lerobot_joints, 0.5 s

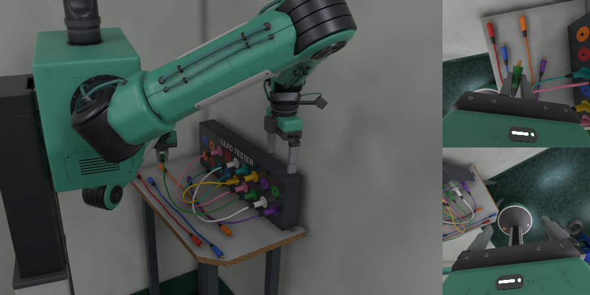R joints 124 26 -128 117 -69 59 -106, 489 -109 1220, 0 0 -100, 0 -100 0, 110. L joints -4 -7 46 120 -13 -96 31, 303 544 944, 4 33 -94, 99 -15 -1, 18. Torso joints 859. Base. Camera 21 -1059 1738, 28 86 -42, 95 -31 0
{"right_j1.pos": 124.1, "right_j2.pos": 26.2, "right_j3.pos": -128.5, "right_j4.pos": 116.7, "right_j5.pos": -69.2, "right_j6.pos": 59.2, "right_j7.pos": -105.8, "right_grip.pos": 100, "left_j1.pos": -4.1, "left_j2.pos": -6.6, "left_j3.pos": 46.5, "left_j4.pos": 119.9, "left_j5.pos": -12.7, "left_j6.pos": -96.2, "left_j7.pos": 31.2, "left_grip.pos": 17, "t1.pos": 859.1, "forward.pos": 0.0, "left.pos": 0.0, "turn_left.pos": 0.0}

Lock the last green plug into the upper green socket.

{"right_j1.pos": 124.1, "right_j2.pos": 26.2, "right_j3.pos": -128.4, "right_j4.pos": 116.7, "right_j5.pos": -69.2, "right_j6.pos": 59.2, "right_j7.pos": -105.8, "right_grip.pos": 100, "left_j1.pos": -10.6, "left_j2.pos": -10.8, "left_j3.pos": 25.9, "left_j4.pos": 136.1, "left_j5.pos": -20.1, "left_j6.pos": -108.1, "left_j7.pos": 38.8, "left_grip.pos": 0, "t1.pos": 858.4, "forward.pos": 0.0, "left.pos": 0.0, "turn_left.pos": 0.0}
